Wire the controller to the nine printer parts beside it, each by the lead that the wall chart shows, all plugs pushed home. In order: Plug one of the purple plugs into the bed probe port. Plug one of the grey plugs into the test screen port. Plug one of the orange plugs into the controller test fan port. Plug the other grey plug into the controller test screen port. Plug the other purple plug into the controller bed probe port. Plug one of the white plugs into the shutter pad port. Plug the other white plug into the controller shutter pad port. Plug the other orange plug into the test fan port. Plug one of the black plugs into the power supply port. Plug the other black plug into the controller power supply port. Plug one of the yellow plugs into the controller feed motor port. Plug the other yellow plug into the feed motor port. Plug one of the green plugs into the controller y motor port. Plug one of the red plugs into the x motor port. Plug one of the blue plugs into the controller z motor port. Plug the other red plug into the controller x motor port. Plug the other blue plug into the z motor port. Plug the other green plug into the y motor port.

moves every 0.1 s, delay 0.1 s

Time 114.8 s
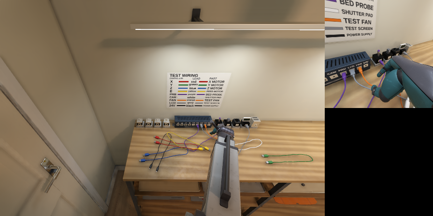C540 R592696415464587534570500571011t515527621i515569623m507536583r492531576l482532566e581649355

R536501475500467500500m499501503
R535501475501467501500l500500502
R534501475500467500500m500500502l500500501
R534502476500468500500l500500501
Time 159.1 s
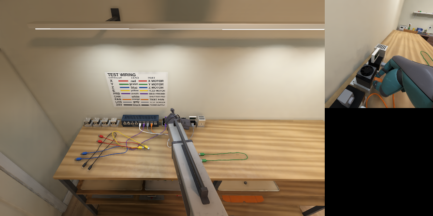C540 R541705445497587550600500506000t516539621i517562622m507533570r492529564l483531556e519657392

R501488494500499500500r499500500
R499476490500498500500t500500499i500501500r500500499
R494469487500494500500t500498499i500503500r500500499
R488470486500489500500t500496500i500502500m500500505r500500503l500500505
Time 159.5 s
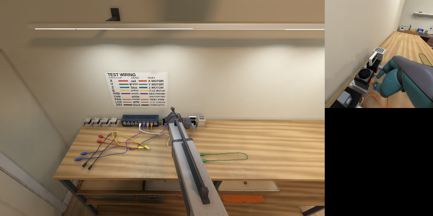C540 R540698442495587550600500509000t516538621i516563622m507533570r492529564l483531557e519652389

R482475486500482500500t499492501i499504500m500501506r499501506
R477482487500477500500t499491501i499506500m499502511l500499508
R472492488500473500500t500492501i500504501m499501505r500500506l500501506
R469502487500470500500m500500507r500500506l500501504
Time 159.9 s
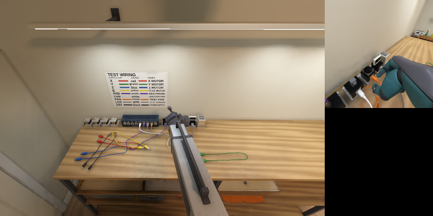C540 R532688436482587546593500536007t515529622i515569622m507534579r492530570l482530563e520643377

R470512487500470500500i500499500m500501506r500500505
R473517489500473501500m500501505l500501502
R484513494500484501500r499502503l500501505
R495505498m500501502
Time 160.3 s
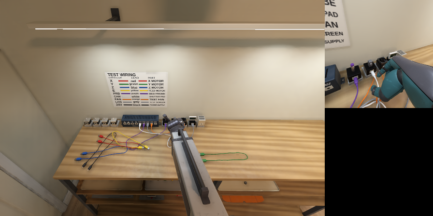C540 R519693430466587536572500570010t515526622i515568623m507535585r492530576l482532566e522645367

Rm500501502
R500501501500499500500
hold
hold
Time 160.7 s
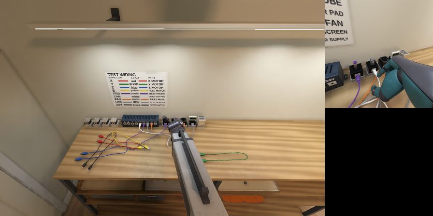C540 R518694429465587535570500572011t515526622i515568623m507536587r491532579l482532570e523646366

hold
hold
hold
R500501501
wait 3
B500502500
B499510500
B498521500
